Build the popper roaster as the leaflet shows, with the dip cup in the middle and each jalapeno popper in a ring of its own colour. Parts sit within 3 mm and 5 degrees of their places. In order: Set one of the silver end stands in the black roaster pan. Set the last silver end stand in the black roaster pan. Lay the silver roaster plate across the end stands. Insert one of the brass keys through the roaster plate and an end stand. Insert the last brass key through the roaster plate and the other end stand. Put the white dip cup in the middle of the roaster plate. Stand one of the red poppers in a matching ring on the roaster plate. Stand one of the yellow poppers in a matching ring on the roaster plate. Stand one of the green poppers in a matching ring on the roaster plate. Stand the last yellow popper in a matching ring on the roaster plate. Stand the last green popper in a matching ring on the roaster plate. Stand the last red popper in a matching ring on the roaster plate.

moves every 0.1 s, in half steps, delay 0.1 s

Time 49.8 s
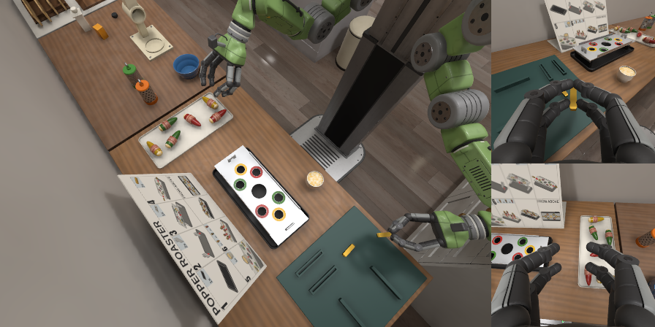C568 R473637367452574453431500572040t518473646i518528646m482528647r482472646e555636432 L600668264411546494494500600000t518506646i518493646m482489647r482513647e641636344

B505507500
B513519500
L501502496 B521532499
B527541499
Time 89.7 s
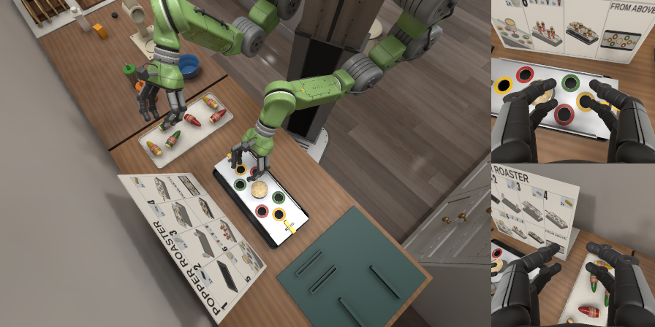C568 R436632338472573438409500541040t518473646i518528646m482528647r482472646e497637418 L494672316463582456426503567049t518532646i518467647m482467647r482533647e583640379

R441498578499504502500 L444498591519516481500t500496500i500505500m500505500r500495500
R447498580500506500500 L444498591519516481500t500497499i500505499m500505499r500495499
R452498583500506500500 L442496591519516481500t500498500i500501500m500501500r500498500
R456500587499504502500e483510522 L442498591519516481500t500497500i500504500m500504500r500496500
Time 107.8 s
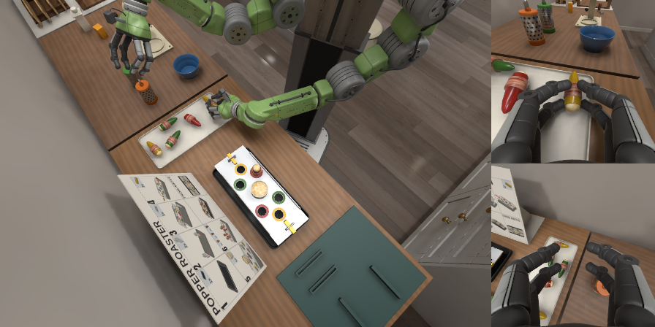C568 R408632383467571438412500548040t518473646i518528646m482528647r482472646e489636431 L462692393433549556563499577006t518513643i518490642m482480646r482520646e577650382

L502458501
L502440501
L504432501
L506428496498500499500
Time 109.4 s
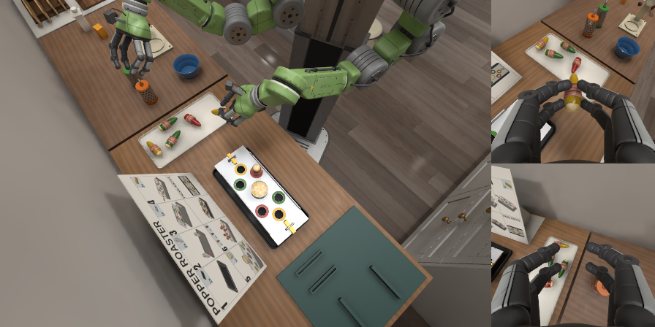C568 R408632383467571438412500548040t518473646i518528647m482528647r482472646e489636431 L482654355436573523522489597006t518512643i518490642m482480646r482520646e584634379

L546498420499472477500
L545498420499472477500
L545498420499472477500
L545496420499472477500
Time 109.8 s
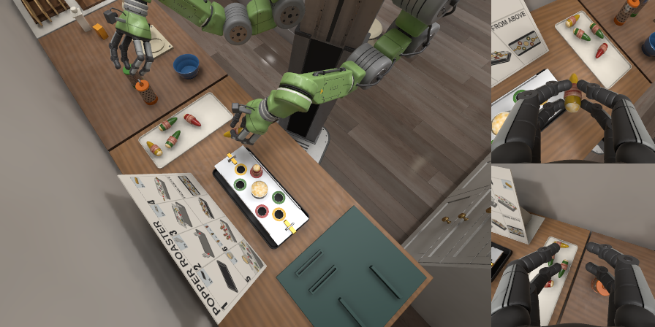C568 R408632383467571438412500548040t518473646i518528646m482528647r482472646e489636431 L492654337447584510499487599006t518512643i518490642m482480646r482520646e583629375

L543498419499470477500
L543498419499470477500
L545498420499472477500
L545496420498472479500
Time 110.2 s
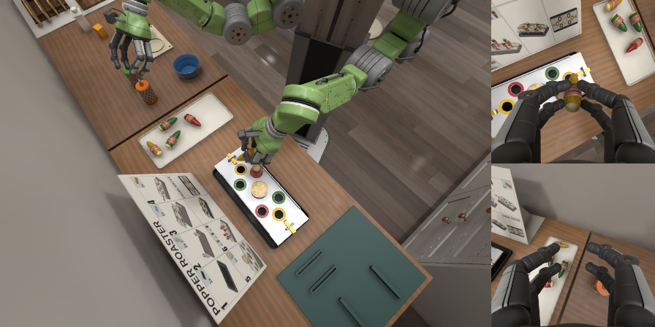C568 R408632383467571438412500548040t518473646i518528646m482528647r482472646e489636431 L501654319461592500475489596006t518512643i518490642m482480646r482520646e579623369

L543496419498472479500
L543498419499472477500
L545498420499472477500
L545506418498474479500
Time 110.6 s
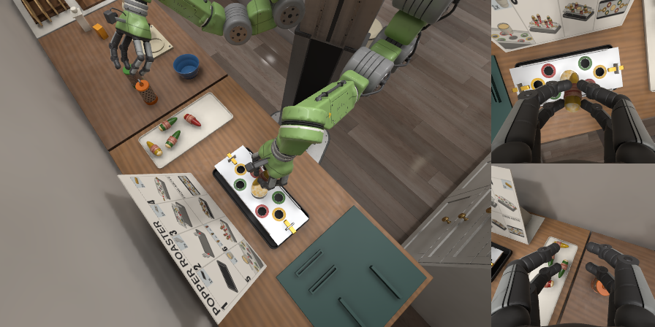C568 R408632383466571438412500548040t518473646i518528647m482528647r482472646e489636431 L509654302476597495457494590006t518512643i518490642m482480646r482520646e575617360

L543516419499476483500
L536528434502482488500
L528534450502486492500
L518530470502490494500
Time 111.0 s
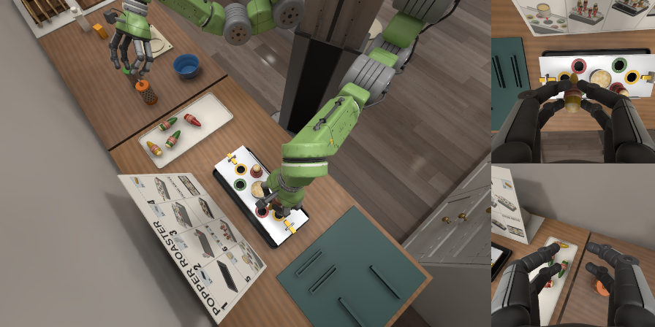C568 R408632383467571438412500548040t518473646i518528646m482528647r482472646e489636431 L519659284491599493440500580006t518512643i518490642m482480646r482520646e571612349

L511520485
R503498503 L506508496500498500500
L504502501
Le493540489
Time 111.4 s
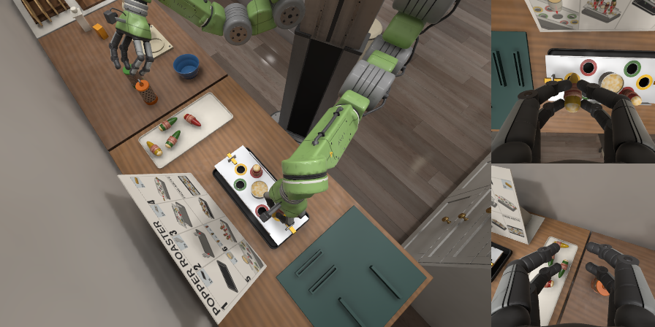C568 R408632383467571438412500548040t518473646i518528647m482528647r482472646e489636431 L521662280494600494437500578006t518512643i518490642m482480646r482520646e570613346

L502498501
hold
hold
hold
hold
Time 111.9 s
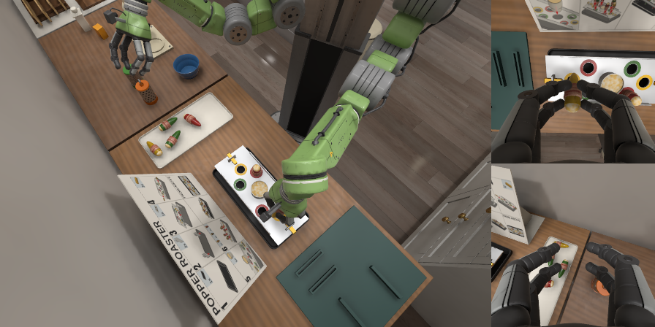C568 R408632383467571438412500548040t518473646i518528646m482528647r482472646e489636431 L521662280493600494437500578006t518512643i518490642m482480646r482520646e570613346

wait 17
Re498498499 L516512509e508520507
Re500496500 L528526517e518538516
L535536522
L532534519
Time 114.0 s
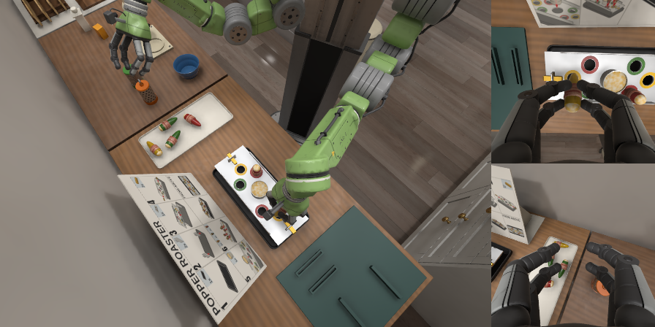C568 R408633383467571438412500548040t518473646i518528647m482528647r482472646e489635431 L523665282493600494437501578006t518512643i518490642m482480646r482520646e573617348

L515536507
L496534494
L488526490
L488518492
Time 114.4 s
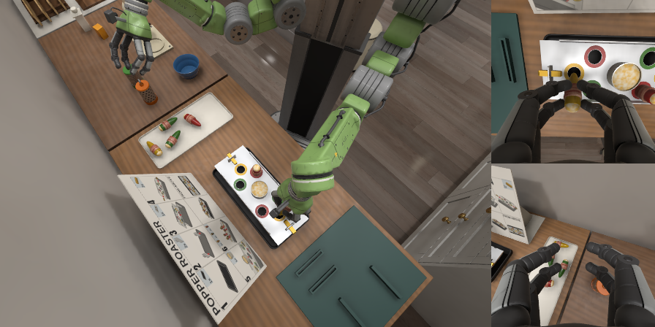C568 R408632383466571438412500548040t518473646i518528647m482528647r482472646e489635431 L527673284493600494437500578006t518512643i518490642m482480646r482520646e575622350

L490510493
L490502493
L488496492
L488498490
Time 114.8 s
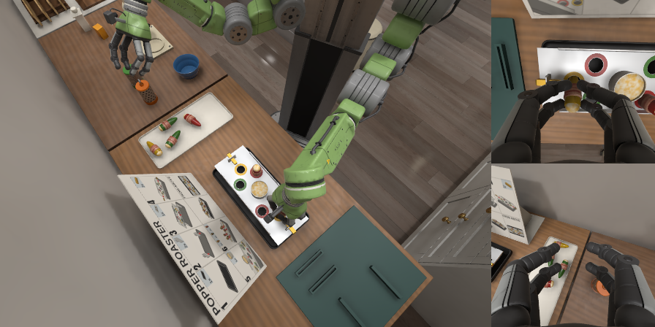C568 R408633383467571438412500548040t518473646i518528647m482528647r482472646e489635431 L524676282494600494437500578006t518512643i518490642m482480646r482520646e573622348

L487498489
L487498489
L488502492
L492508493
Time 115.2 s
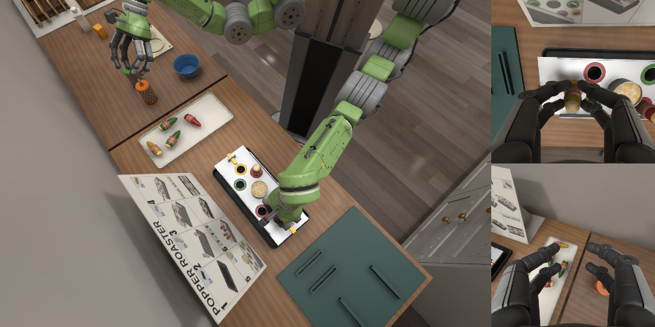C568 R408632383467571438412500548040t518473646i518528647m482528647r482472646e489635431 L520676279494600494437500578006t518512643i518490642m482480646r482519646e570621345

L497510497
L502510501
L502504501
hold
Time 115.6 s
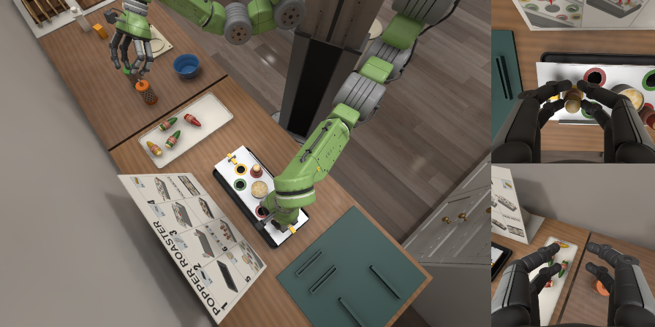C568 R408632383467571438412500548040t518473646i518528647m482528647r482472646e489635431 L519678278493600494437500578006t518512643i518490642m482480646r482519646e569621344

hold
hold
hold
hold
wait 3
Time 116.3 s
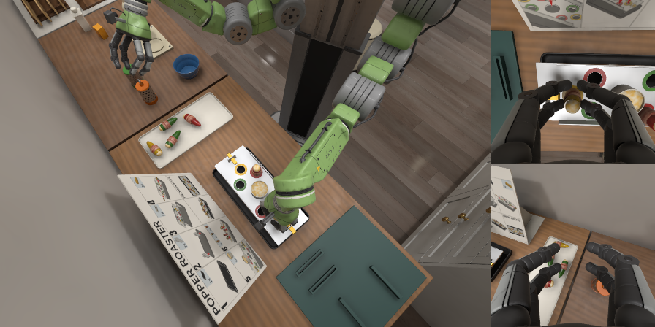C568 R408632383467571438412500548040t518473646i518528646m482528647r482472646e489635431 L519678278494600494437500578006t518512643i518490642m482480646r482519646e569621344

hold
Lt500503501i500496501m500508497r500492497
Lt500509502i500489503m500500499r500501499
Lt500514503i500483504m500493501r500507501
Lt500513502i500485503m500492501r500509501
Lm500492501r500508501
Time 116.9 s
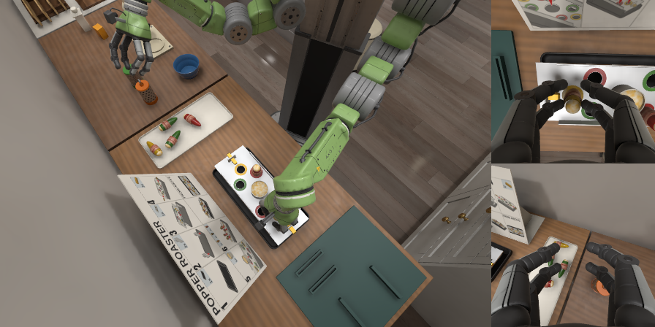C568 R408632383467571438412500548040t518473646i518528647m482528647r482472646e489635431 L519678278494600494437500578023t518521645i518481645m482478646r482522646e569621344

Lm500496500r500504500
Lr500501500
hold
hold
R504498495506504496500t500499500r500499500 L504478501
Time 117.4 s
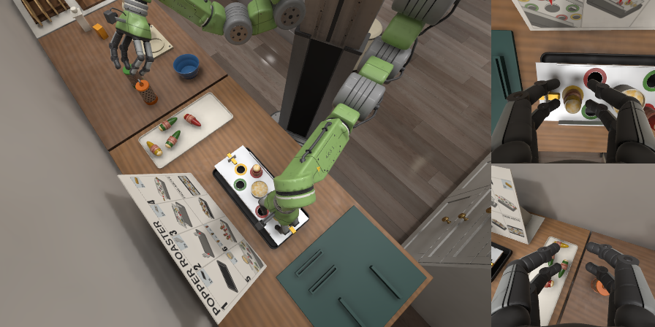C568 R408632383467571438412500548040t518473646i518528646m482528647r482472646e489635431 L519678278493600494437500578040t518529646i518472646m482471646r482529647e569621344

R502496486511508491500 L506456502
R502494480519512487500e472476474 L514430502499500502500
R502496475524514483500e459474464 L524414504497502503500
R503496472528516479500 L532404506496502507500
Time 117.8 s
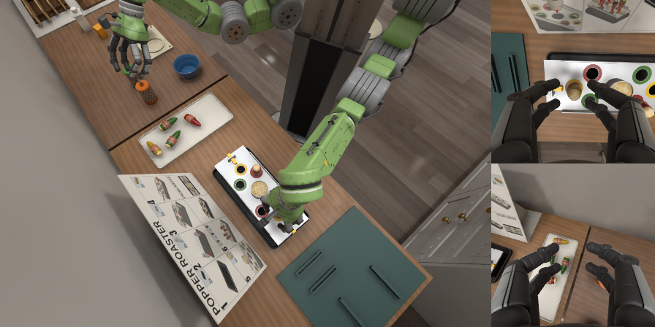C568 R408632379469580448416502554041t518472646i518528647m482528647r482472647e486632428 L521667278492599493437501578041t518529646i518472646m482471646r482529647e570617344

R503498472528516479500 L542408507495502509500
R503498472527516481500 L567434509492502512500e548510528
R501502471527516481500 L588462513486504517500e563550539
R503522470527516481500 L588484513484504524500
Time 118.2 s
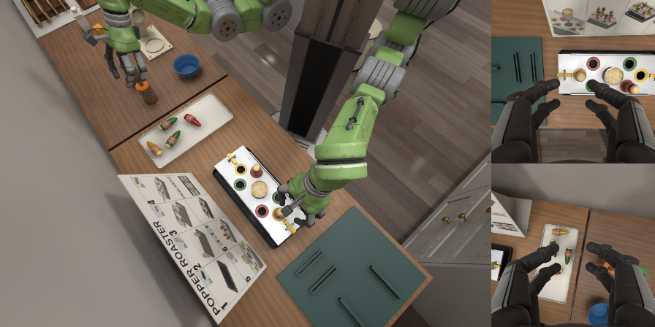C568 R408633374478593470423502564041t518472646i518528647m482528647r482471647e480622420 L531651279484598487439501579041t518529646i518472646m482471646r482529647e577613349

R503546470525516481500 L576496512483506528500
R502576475520512483500 L564502510481506527500
R499598483514508488500 L556502509481506527500
R499606489508506494500 L549502510480506529500
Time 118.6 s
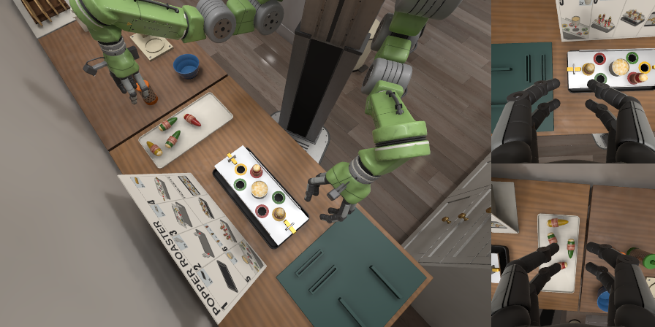C568 R408646368489599489431501572041t518472646i518528646m482528647r482471647e475616412 L547649281463589474442500581041t518529646i518472646m482471646r482529647e592626361

R501608492503504497500e507548498 L549502510481506527500
R504608493503504497500 L546502508482504524500
R504602495503504497500 L538500506485504520500
R502590494503502499500 L526500504491502516500
